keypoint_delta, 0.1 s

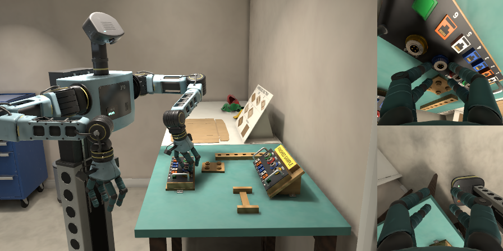R -247 450 843, 0 100 0, -85 0 53, 38, tips 18 -27 131, 19 27 131, -19 26 131, -19 -26 131. L -10 504 1254, 24 95 21, -66 0 75, 29, tips 18 23 131, 19 -23 131, -19 -23 131, -19 23 131. Base. Camera 561, -1 26 97, 100 3 0

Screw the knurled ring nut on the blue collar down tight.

R500500500504500498496500503t500500500i500501500m500500500r500500500 L512499493444501498475501551i500500500m500500500r500500500 B500500500
